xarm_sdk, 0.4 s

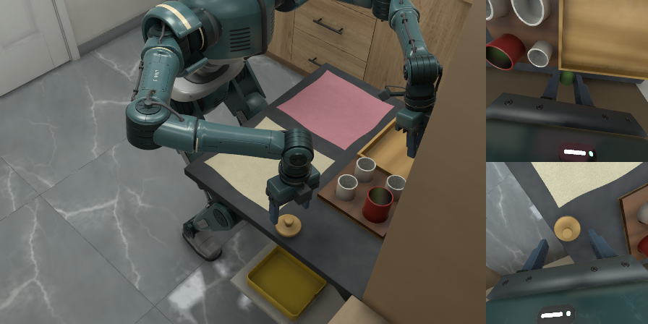R 493 -284 71, 0 -1 -100, 27 96 -1, 76. L 622 37 122, 26 -5 -96, 13 99 -2, 28. Base. Camera 889 -865 1001, -46 49 -74, 73 68 0
right.set_servo_cartesian([493.4, -283.5, 70.6, -179.6, -0.1, 164.6])
right.set_gripper_position(587)
left.set_servo_cartesian([621.9, 36.5, 122.2, -178.8, 15.3, 172.6])
left.set_gripper_position(213)
base.move(0.0, 0.0, 0.0)

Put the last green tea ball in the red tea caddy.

right.set_servo_cartesian([493.6, -283.5, 70.6, -179.6, -0.1, 164.6])
left.set_servo_cartesian([622.9, -62.4, 122.1, -179.2, 25.3, 167.5])
left.set_gripper_position(188)
base.move(-0.2, -0.2, 0.0)
